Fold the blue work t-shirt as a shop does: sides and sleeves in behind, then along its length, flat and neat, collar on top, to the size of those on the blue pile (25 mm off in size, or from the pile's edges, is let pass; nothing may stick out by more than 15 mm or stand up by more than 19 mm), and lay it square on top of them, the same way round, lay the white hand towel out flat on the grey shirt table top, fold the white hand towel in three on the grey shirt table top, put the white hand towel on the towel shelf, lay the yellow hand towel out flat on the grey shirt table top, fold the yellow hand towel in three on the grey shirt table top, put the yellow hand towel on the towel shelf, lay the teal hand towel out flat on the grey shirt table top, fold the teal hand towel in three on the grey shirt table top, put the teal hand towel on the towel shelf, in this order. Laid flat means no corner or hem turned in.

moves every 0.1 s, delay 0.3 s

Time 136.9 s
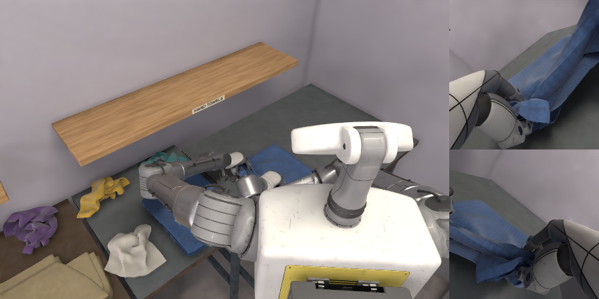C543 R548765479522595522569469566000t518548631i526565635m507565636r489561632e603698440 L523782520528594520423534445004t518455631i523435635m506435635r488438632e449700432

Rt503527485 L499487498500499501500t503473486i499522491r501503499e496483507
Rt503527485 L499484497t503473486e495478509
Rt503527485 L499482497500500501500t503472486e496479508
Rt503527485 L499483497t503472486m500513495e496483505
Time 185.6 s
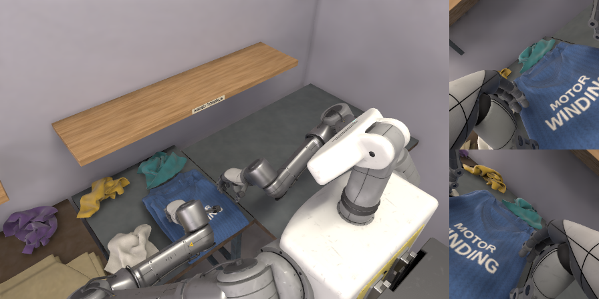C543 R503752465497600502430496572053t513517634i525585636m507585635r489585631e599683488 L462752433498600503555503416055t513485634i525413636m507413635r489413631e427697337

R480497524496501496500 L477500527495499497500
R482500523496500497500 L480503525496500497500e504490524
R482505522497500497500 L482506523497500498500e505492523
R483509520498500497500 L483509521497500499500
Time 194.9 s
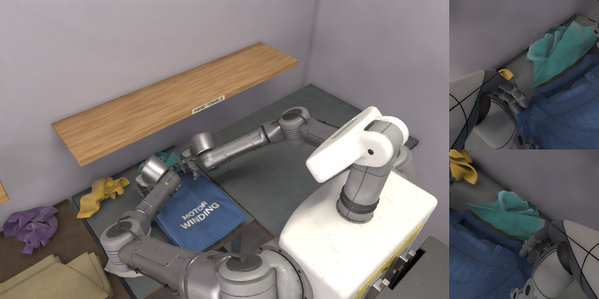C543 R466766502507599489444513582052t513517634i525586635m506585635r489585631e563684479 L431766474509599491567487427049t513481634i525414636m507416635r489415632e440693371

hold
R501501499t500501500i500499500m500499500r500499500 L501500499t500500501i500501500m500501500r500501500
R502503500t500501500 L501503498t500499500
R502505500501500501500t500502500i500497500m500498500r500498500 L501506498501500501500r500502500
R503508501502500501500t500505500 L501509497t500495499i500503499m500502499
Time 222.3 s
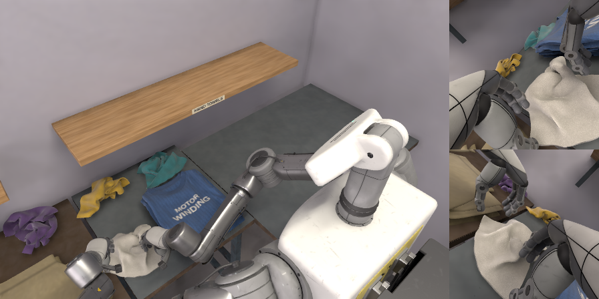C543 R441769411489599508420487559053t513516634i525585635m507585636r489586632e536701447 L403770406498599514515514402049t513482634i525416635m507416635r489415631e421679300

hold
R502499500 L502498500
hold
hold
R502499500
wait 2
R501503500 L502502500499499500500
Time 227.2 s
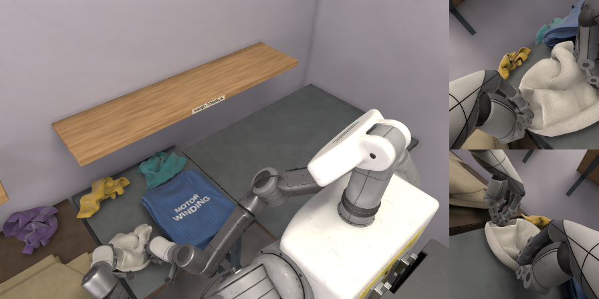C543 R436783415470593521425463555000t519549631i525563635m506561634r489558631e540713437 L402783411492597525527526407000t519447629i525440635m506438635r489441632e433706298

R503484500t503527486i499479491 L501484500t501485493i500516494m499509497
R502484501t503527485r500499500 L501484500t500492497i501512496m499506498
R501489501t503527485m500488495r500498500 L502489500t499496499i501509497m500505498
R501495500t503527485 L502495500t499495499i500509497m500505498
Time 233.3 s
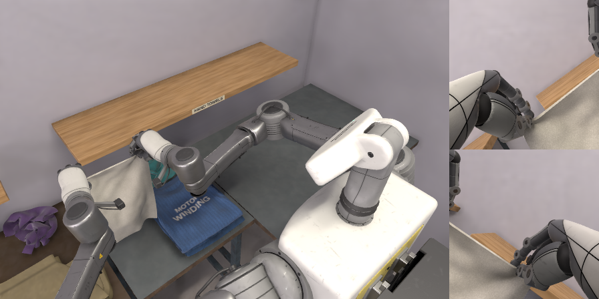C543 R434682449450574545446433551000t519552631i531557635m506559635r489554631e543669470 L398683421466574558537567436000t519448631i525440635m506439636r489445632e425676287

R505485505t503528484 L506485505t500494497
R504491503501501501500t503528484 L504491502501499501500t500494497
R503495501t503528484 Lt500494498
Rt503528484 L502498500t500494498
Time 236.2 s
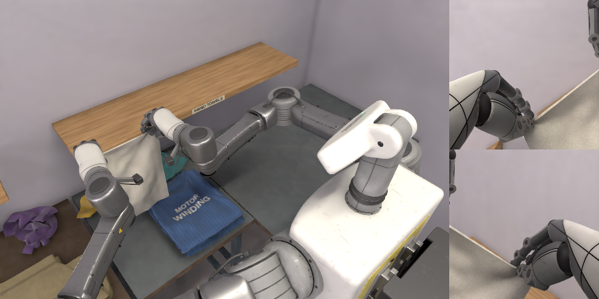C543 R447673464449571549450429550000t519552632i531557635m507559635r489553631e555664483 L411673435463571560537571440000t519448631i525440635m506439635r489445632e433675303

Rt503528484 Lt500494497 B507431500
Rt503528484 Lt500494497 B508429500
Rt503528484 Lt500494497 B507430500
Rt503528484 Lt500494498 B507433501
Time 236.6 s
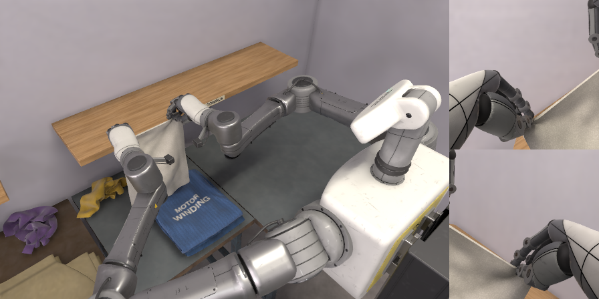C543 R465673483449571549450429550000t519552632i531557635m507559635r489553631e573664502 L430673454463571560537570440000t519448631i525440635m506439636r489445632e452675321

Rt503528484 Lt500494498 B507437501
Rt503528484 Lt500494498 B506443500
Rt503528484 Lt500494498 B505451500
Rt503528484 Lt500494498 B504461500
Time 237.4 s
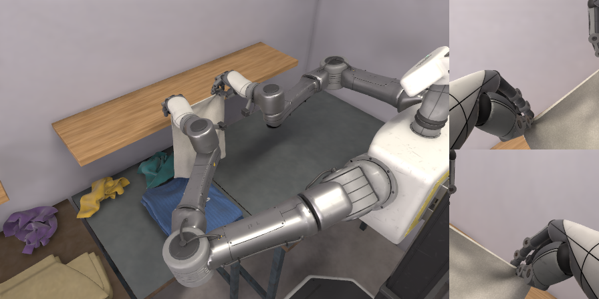C543 R497673515448571548450429550000t519552632i531557635m507559635r489553631e604664534 L462673486462571559537570440000t519448631i525440635m506439636r489445632e484675353

Rt503528484 Lt500494498i498509497
Rt503528484 Lt500494498
Rt503528484 Lt500493498
Rt503528484 Lt500493497
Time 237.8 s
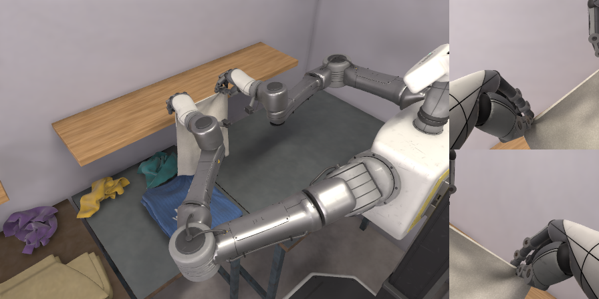C543 R498673516449571548449429550000t519552632i531557635m507559635r489553631e606664535 L462674487463571560538570440000t519448631i525440635m507440635r489445632e486675355

Rt503528484 Lt500493497r500501500
Rt503528484 Lt500493497
Rt503528484 Lt500493497
Rt503528484 Lt500493497
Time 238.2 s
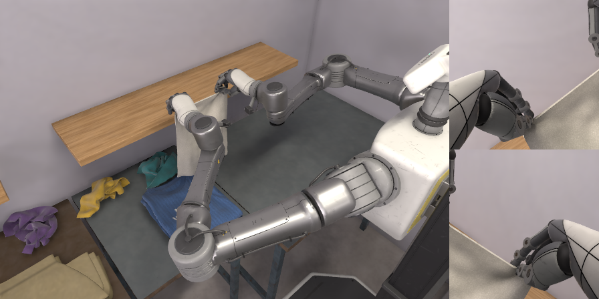C543 R498673517449571548450429550000t519552632i531557635m507559635r489553631e606664536 L463673487462571560537570440000t519448631i525439636m507440636r489445632e486675355

Rt503528484 Lt500493497
Rt503528484 Lt500493497
Rt503528484 Lt500493497
Rt503528484 Lt500493497
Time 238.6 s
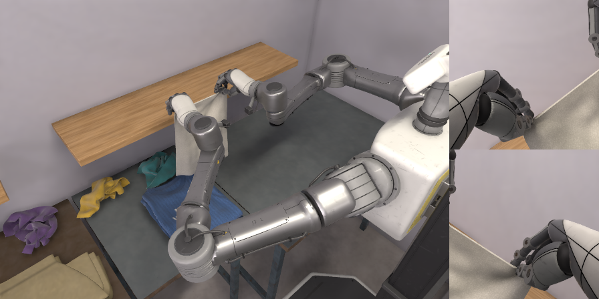C543 R498673516449571548450429550000t519552632i531557635m507559635r489553631e606664536 L463673487462571560537570440000t519448631i525439636m507440636r489445631e486675355

Rt503528484 Lt500493497
Rt503528484 Lt500493497
Rt503528484 Lt500493497
Rt503528484 Lt500493497
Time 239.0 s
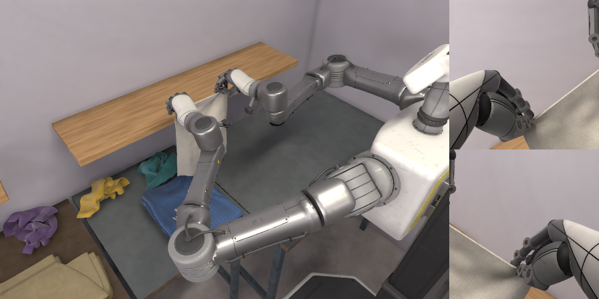C543 R498673516449571548450429550000t519552632i531557635m507559635r489553631e606664536 L463673487462571560537570440000t519448631i525439636m507440636r489445631e486675355

Rt503528484 Lt500493497
Rt503528484 Lt500493497
Rt503528484 Lt500493497
Rt503528484 Lt500493497
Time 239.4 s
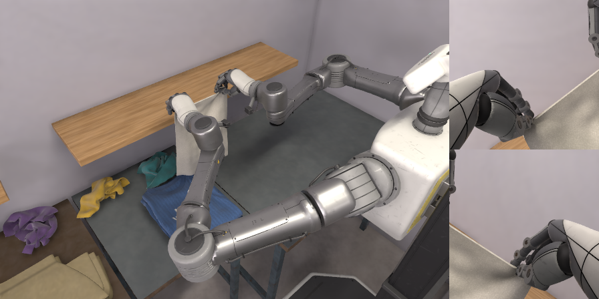C543 R498673516449571548450429550000t519552632i531557635m507559635r489553631e606664536 L463673487462571560537570440000t519448631i525439636m507440636r489445631e486675355

R504499502t503528484 L504498502t500493497
R507499505t503528484 L506498505t500493497
R513499510t503528484 L512498510t500493497
R518500514t503528484 L517499514t500493497i498510496
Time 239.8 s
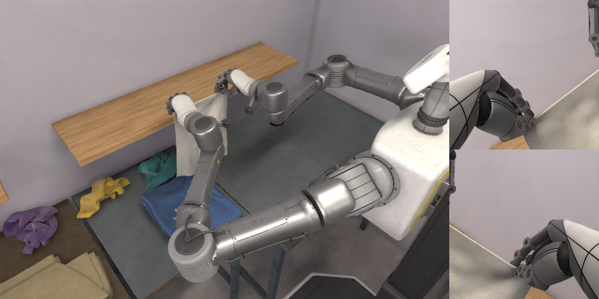C543 R498673516449571548450429550000t519552632i531557635m507559635r489553631e606664536 L463673487462571560537570440000t519448631i525439636m507440636r489446631e485675355

R523500519t503528484e522501515 L523499519t500493497
R526500522t503528484e526500517 L527500523t500493497
R528500524t503528484e529500517 L528500525t500493497
R528500525t503528484e531501516 L528502525t500493497
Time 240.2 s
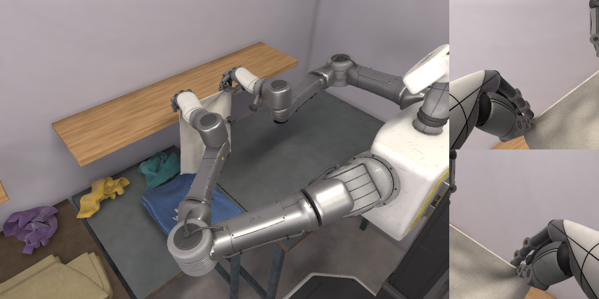C543 R504673522449571548450429550000t519552632i531557635m507559635r489553631e613665540 L469673493462571560538570440000t519448631i525439636m507440636r489446631e484678362

R527500524t503528484e531500515 L527502524t500493497
R526502523t503528484e530501513 L525503523500501500500t500493497
R525502523500501500500t503528484e529502512 L523502523t500493497
R524502523t503528484e530501511 L523501523t500493497
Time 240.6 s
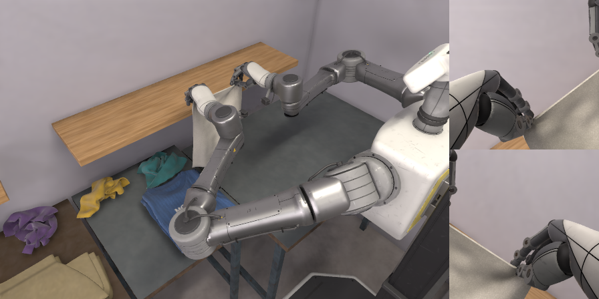C543 R515673532448571548450429550000t519552632i531557635m507559635r489553631e626665547 L480674503462571560538571440000t519448631i525439636m507440636r489446631e484684376

R523504523t503528484e530502510 L524504523t500493497
R523503523t503528484e530500508 L524503522t500493497
R523508522t503528484e530504507 L523507521t500493497
R522512521t503528484e530506506 L522510520t500493497
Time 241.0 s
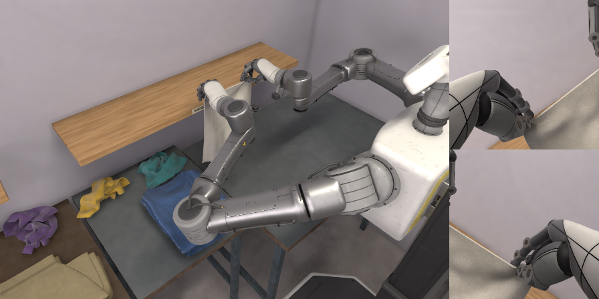C543 R524675541449571549450429550000t519552632i531557635m507559635r489553631e638665552 L489676513463571560537570440000t519448631i525439636m507440636r489446631e485688390

R520519519t503528484e528510504 L520518519t500493497
R518521518t503528484 L519521518t500493497
R516523516t503528484 L517523516t500493497
R514522513t503528484 L515521514t500493497
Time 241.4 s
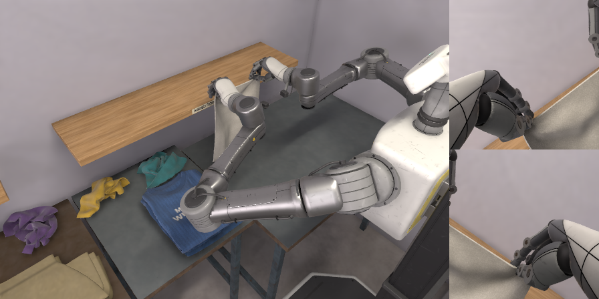C543 R533680550449571549450429550000t519552632i531557635m507559635r489553631e651667554 L498681522463571560537571440000t519448631i525439636m507440636r489446631e488693401

R510516509t503528484 L510515511t500493497e507509511
R506510505t503528484 L506510506t500493497
R503506502t503528484 L503506501t500493497
R502505500t503528484 L501505498t500493497
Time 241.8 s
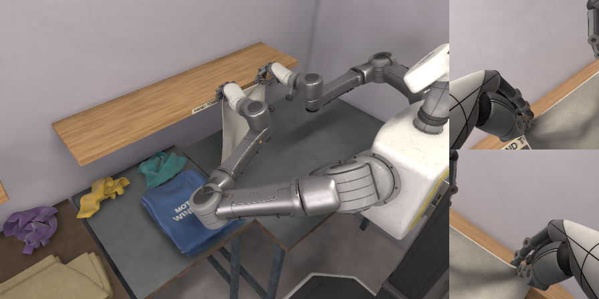C543 R538689556449571549450429550000t519552632i531557635m507559635r489553631e659672554 L503689528463571560537570439000t519448631i525439636m507440636r489446631e493700407

R502507498t503528484e500502500 L500507497t500493497
R503511498t503528484 L501511497t500493497
R504516497t503528484 L503517496t500493497
R505520495t503528484 L505521494t500493497
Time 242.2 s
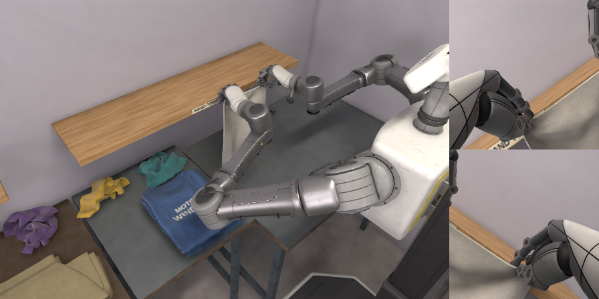C543 R539692557449571549450429550000t519552632i531557635m507559635r489553631e660673554 L504692528463571560537571440000t519448631i525439636m507440636r489446631e494701407

R508524492t503528484 L507525492t500493497e507513490
R510526490500500499500t503528484 L509527490499500500500t500493497e507513489
R512528488499500499500t503528484 L511529487499500499500t500493497e508515487
R513530485499500499500t503528484 L513530484499500499500t500493497e509517485
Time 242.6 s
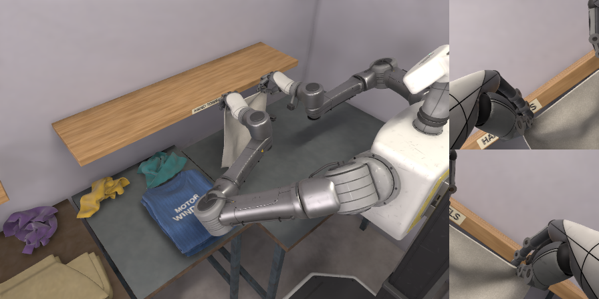C543 R541700555449571549450429550000t519552632i531557635m507559635r489553631e661679553 L505701527463571560537570439000t519448631i525439636m507440636r489446631e496707404

R515530482499500499500t503528484 L514529482499500499500t500492497i498511496e509517484
R517529480499500499500t503528484 L515529480498500499500t500488495i498513495m499507497e510517483
R518527479499500499500t503528484 L516529478t500488495i498514495e510516482
R518526476499500498500t503528484 L517528476t500488495i498513495e511515481
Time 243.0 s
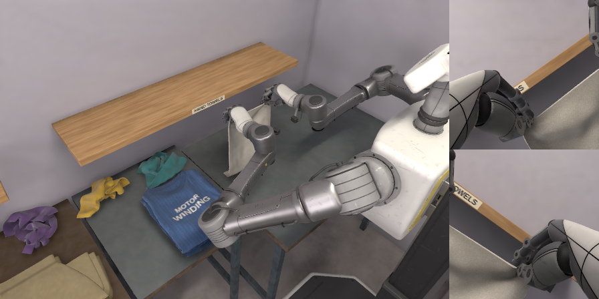C543 R546713549450572548449431551000t519552632i531557635m507559635r489553631e664686551 L510713521464572559538569438000t519448631i525439636m507440636r489446631e500713397

R518526474499500498500t503528484 L519526475498500499500t501484492i497515493m500509495
R518527473t503528484e505519491 L520525475t502481490i497517492m500511495
R519526475499500499500t503528484e506518491 L520524475498500499500t502478487i496519491m500512494
R521525476498500499500t503528484e508517491 L522524474t503475485i495521490
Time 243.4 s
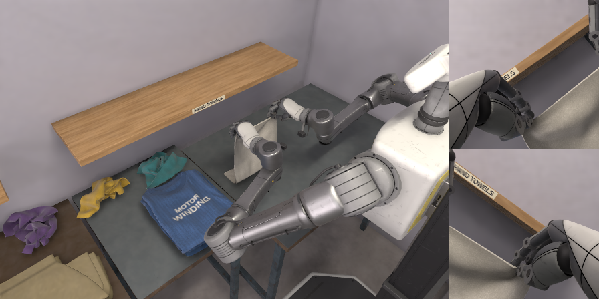C543 R553724540451574547448432552000t519552632i531557635m507559635r489553631e667694547 L517725511465574557538568437000t519448631i525440636m506439636r489446631e504720389

R522525477498500499500t503528484e510518490 L521524475499500499500t502478488i497519492
R523527476499500498500t503528484e511519489 L521526475498500499500t503475486i498522490m500512494
R521528475499500498500t503528484e509520487 L519527476t502477487i495519491r500501500
R519528476t503528484e508519487 L518527476498500499500t501484492i498516493m500509496
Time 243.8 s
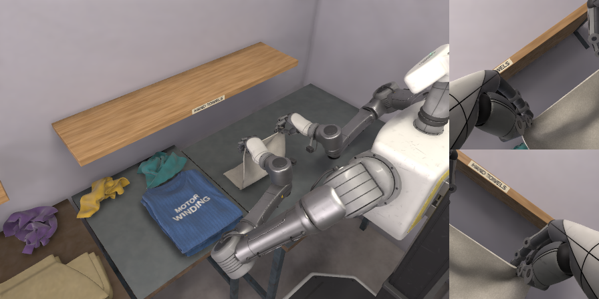C543 R561735530452575545447434553000t519552632i531557635m507559635r489553631e671702544 L526735501465575556539566436000t519447631i526441635m505440636r489446631e510726380

R517528477499500499500t503528484e507518487 L517527478t501486494i501516494m501508497
R516529478499500498500t503528484e506518487 L518528479498500499500t501483492i500518493m501509496
R516530478498500498500t503528484e506518486 L518529479t501482491
R516529479t503528484e507517486 L517530479498500499500t500489496i499513495m500507497
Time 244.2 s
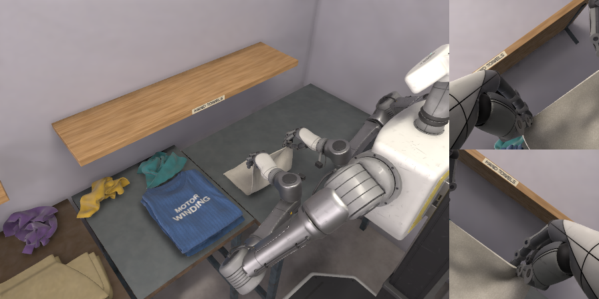C543 R569747520453577544446436554000t519552632i531557635m507559635r489553631e675710538 L533747491466577554540564434000t519448631i524439636m505441636r489446631e515730372

R517528479499500499500t503528484e508516486 L516531479t500492497i499512495m500506497
R517528479499500498500t503528484e507515486 L517531479498500499500t500492497
R517528478498500498500t503528484e507515486 L519530478498500499500t500492497m500507497r500501500
R518528476t503528484e507516484 L521528476498500498500t500492497
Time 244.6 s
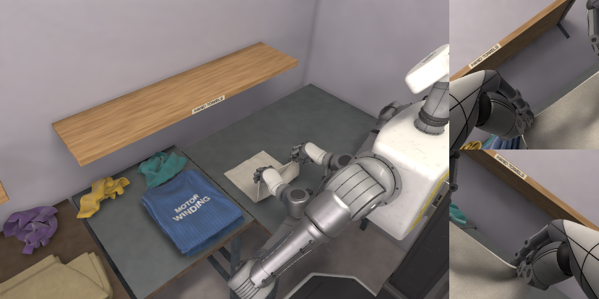C543 R576759512455578543445438555000t519552632i531557635m507559635r489553631e678717532 L540759483467578553541562433000t519447631i525439636m506441636r489446631e521733364

R519526475499500499500t503528484e508516484 L522526476t500492497
R520523475498500498500t503528484e509514484 L522523477499500499500t500492496
R520520476t503528484e509512485 L521521477498500499500t500492496
R519516476t503528484e508511485 L520517477t500492496
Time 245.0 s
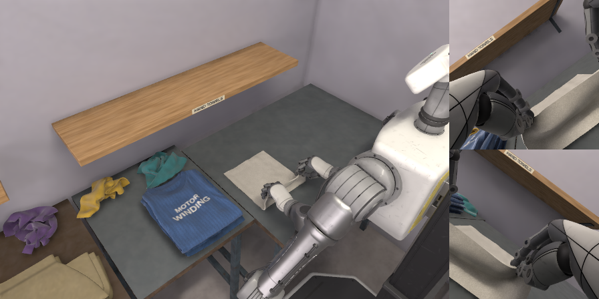C543 R583771502456580541444440556000t519552632i531557635m507559635r489553631e681724525 L548771474468580551542560432000t519448632i525439636m506441636r489447631e527735357

R518513478499500499500t503528484e508510486 L517514479t500491497
R516511480t503528484e507509488 L515511481499500499500t500491497
R513508484t503528484 L512509484t500491497
R510507488500500499500t503528484 L510506487t500491496
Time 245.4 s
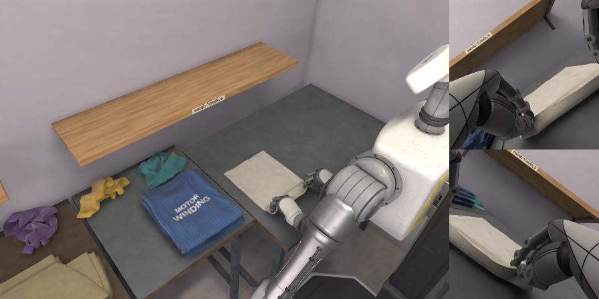C543 R591778492458581540443442558000t519552632i531557635m507559635r489553631e684729519 L557779464469581550542559431000t519448631i525440636m506441636r489447631e533737352

R507505492t503528484 L507504492t500491496
R505503494t503528484 L505502495499500500500t500491496
R503501496t503528484 L502501497t500491496
Rt503528484 L501500498t500491496
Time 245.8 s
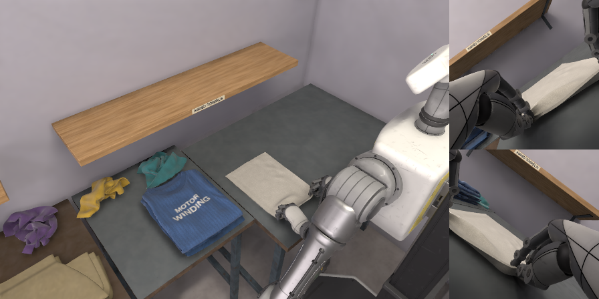C543 R595781487459582540442443558000t519552632i531557635m507559635r489553631e687731516 L561782459470582549543558430000t519448632i525439636m506441636r489447631e535737348

Rt503528484 Lt500491496
Rt503528484 Lt500491496
Rt503528484 Lt500491496
R501499499t503528484i490483492 L501500498t500491496
R502499499t503528484 L503500496t500491496
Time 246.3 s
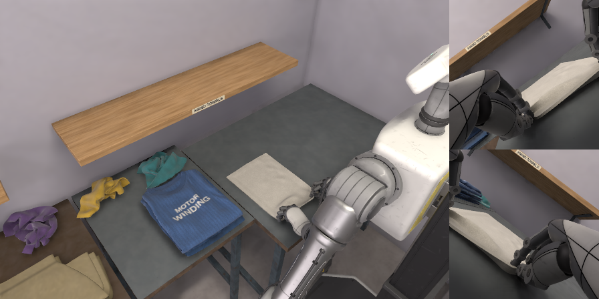C543 R596781486459582540442443558000t519552632i531557635m507559635r489553631e687732515 L561782459470582548543557430000t519448632i525439636m506441636r489447631e536737348

R502500498t503528484 L503500495t500491496
R502500498t503528484 L503499495t500490495i498513495m500507496
R500499500498500499500t502521488i490486493m499490495r500502500 L501498498499500499500t500494497i499511496m500505497r500498500
R498498502497500497500t500507497i492492497m499494498r500504500 L500498501496500498500t499502500i499506498m500503498r500496500
R497497503496500496500t498490502i496502500m499502500r500509500 L499498503495500497500t498512503i499499499m501497499r500492500
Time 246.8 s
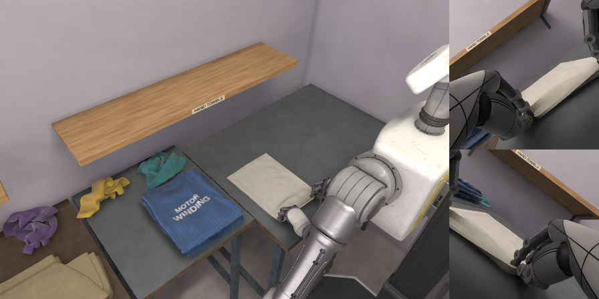C543 R596782486459582540442443558000t519552632i531557635m507559635r489553631e687732515 L562782457470582548543557430000t519448631i525440636m506441636r489447631e536737347

R498497502496500496500t498490503i499500500m500499500r500505500 L500497503495500497500t498511503i499500499m501499499r500494500
R499497500496500496500t497486503i497503500m500503500r500506500e497496506 L500497502495500497500t497514503i500497500m501497499r500493500e496500505
R500497499496500496500i498500499m500501499r500501500 L501497501495500497500t498509502r500497500
R501497498496500495500t499493500i498504499m500506499r500504500 L502497499495500497500t499506501i500494501m500494500r500495500
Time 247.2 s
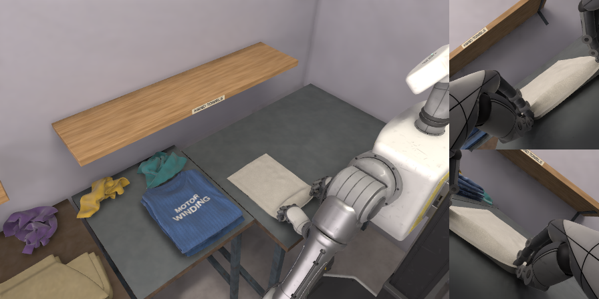C543 R595781487463586535439449561000t518545633i526561636m506560636r489560631e687730516 L562782458473586543545551427001t517456633i525440635m506439635r489440631e536737347

R503497497496500495500t500501500i499501500m501504500r500501500 L503497497495500496500t500502500i500497500m500497500r500499500
R504497494496500496500t500499500i499504500m501507501r500504500 L505497494495500497500t499504500i499494500m500495500r500496500
R505498492496500496500 L506497493495500497500t500500499i499497500m500498500r500499500
R504497494497500496500t499495499i500505499m500508500r500505500 L506496494495500497500t500502500i499495500m500496500r500496500
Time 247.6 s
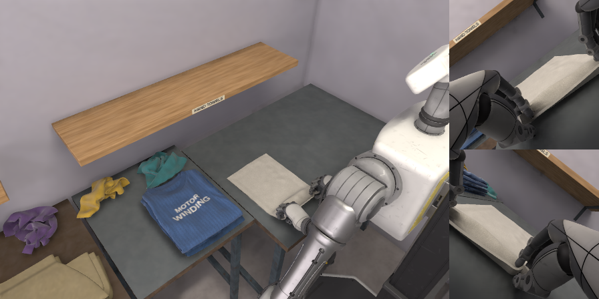C543 R596780486469590530436457564012t516536635i524565635m506564634r489563631e687729518 L563781458477590537547543423014t516464635i525434636m507434635r489435631e535737348

R503494497497500497500t500499499i500501499m500504500r500501500 L503493497496500498500r500498500
R502490499497500497500t499497500i500503499m500506501r500503500 L501490499496500498500t499505500i500495499m500495499r500495500
R501486498496500496500t499497500i500503499m500506500r500503500 L501486499495500497500t500502499i500498499m500498499r500498500
R500485499495500495500t499494500i500506499m500509500r500507500e495496506 L500483500495499496500t499504500i500495500m500496500r500496500
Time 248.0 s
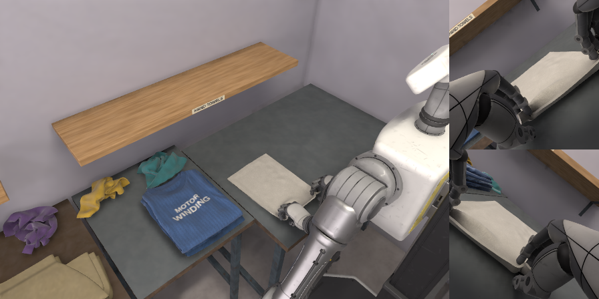C543 R597779484473593525434463566020t516534634i524571635m507570635r489568631e688729517 L565780455481593531549536420021t516466635i524429636m507429635r489432631e536737347

R499485501495501495500t499497500i500502500m500502500r500504500e493496507 L500483500494499496500i500496500m500496500r500497500
R498486504495501495500t499495500i501502501m500500501r500505500 L497485502494499497500t499506500i500493500m500493500r500494500
R498486505495501495500t499496500m500499500 L494486504494499497500t500503500i500496500m500497500r500497500
R498486507495502495500t499493500i500505501m500503500r500506500 L491487506494498496500t499505500i500495500m500495500r500495500e492501516
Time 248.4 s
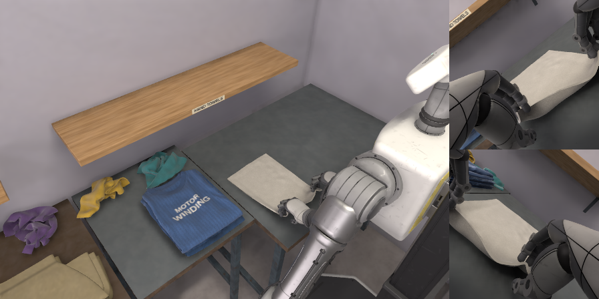C543 R598774484479596519432472568031t515529634i524575634m507578635r489573631e687728520 L565774455486596524551528418031t515471634i525424635m506424635r489427631e536737349

R497486509496502495500t500498500i500501500m500500499r500501500 L490487508494498496500
R497489509496501496500t499497500i500503500m500503500r500503500 L491490507495499497500t499506500i500494500m500494500r500494500
R497493507497501497500t499495500i500505500m500505500r500506500 L492492506496499498500t499507500i500493500m500493500r500493500
R499496503t499494500i500506500m500507500r500507500
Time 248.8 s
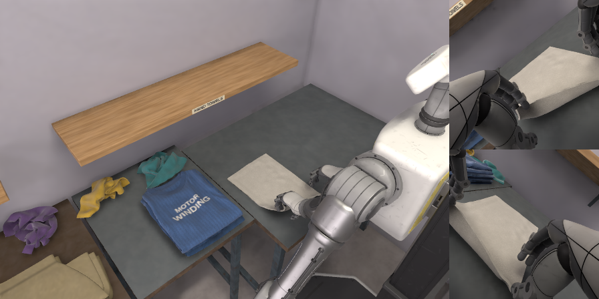C543 R597769486487598512432482571039t514523634i525578635m507578635r489578631e685726523 L562769457491598515554518417042t514476634i525418635m506418635r489422631e533738355

R500497500500500499500 L499497501
Ri500502500m500502500 L500499499
Rt500499500 Li500501500m500501501
Li500502500m500502501
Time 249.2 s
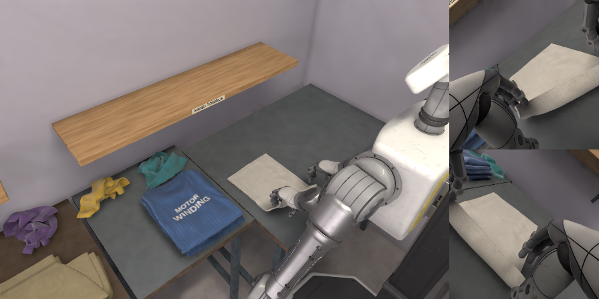C543 R596767488490599509432486572050t513518634i525584635m507584635r489585631e684724524 L559767459493599511555513417056t513483634i525411635m506411635r489415631e532738358

Li500503500
R500500499 L500500499i499503500m500503500
L499500499i499503500
R500500499 Lm500502500
hold
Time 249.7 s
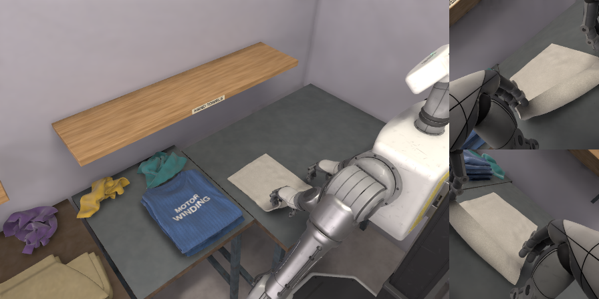C543 R596767488490599509432486572051t513517634i525584635m507585635r489585631e684724524 L559767459493599511555514417054t513483634i525413635m506413636r489415631e532738358

hold
hold
L502500498t500501500r500499500
L503502495t500502500i500499501m500498500r500498500
L504504492499499500500t499503500i501496501m500496500r500496500
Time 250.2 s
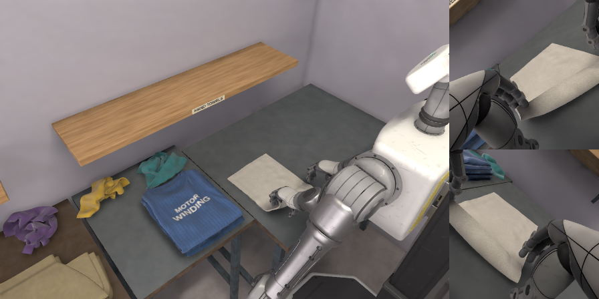C543 R596767488490599509432486572051t513517634i525584635m507585635r489585631e684724524 L559767459493599511555514417052t513483634i524415635m506415636r489415631e531738358

L506505489499499499500t500501499i501498500m500497499r500499500
L507506488499499499500t499504499i500495499m501495499r500497500
L508507487499499499500t500501500i500498500m501497500r500499500
L509508487498499499500t499504500i500495500m500495500r500496500e505499492
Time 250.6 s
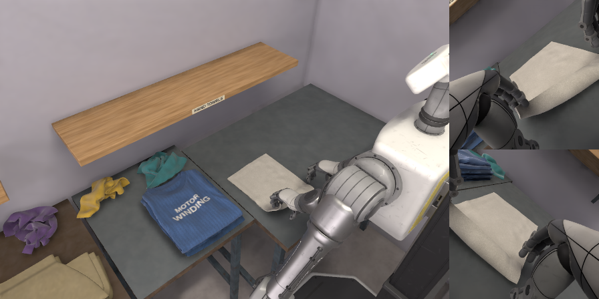C543 R596767488490599509432486572051t513517634i525584635m507585635r489585631e684724524 L560769456493599510555513418057t513486634i525412636m506412635r489412631e533738355

L509508486498499499500t500502500m500497500r500498500e505499491
L509509486498499499500t499505500i499494500m500495500r500495500e505500491
L508509487499498499500t500502500i499497500m500497500r500498500e506500490
L508509487498499498500t499504500i499495500m500495500r500495500
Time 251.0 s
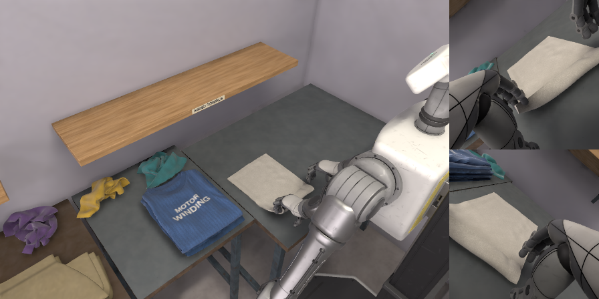C543 R596767488490599509432486572051t513517634i525584635m507585635r489585631e684724524 L564772451494600508557510418066t512489634i525407635m507407635r489409631e536738351

L509510488498499498500r500497500
L509511489497499498500t499506500i500494499m500494500r500495500
L509511490497499498500t499503500i500497499m500497500r500498500
L508510491t499505500i500495500m500495500r500495500
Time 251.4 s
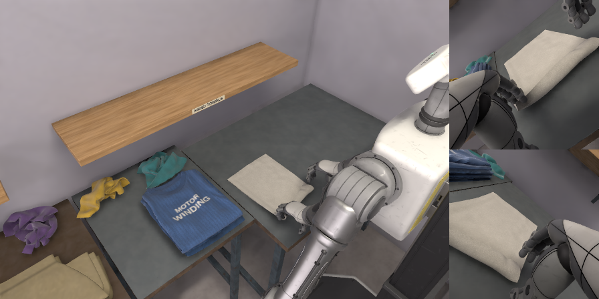C543 R596767488490599509432486572051t513517634i525584635m507585635r489585631e684724524 L567776446496600506558507419076t511493634i525401636m506401635r489404631e538738347

L507509492498500499500t500503500i499497500m500498500r500497500
L505507493t499505500i499495500m500495500r500494500
L504504496499499499500t499507500i499493500m500493500r500493500
Lt499509499i499493499m501490499r500491500
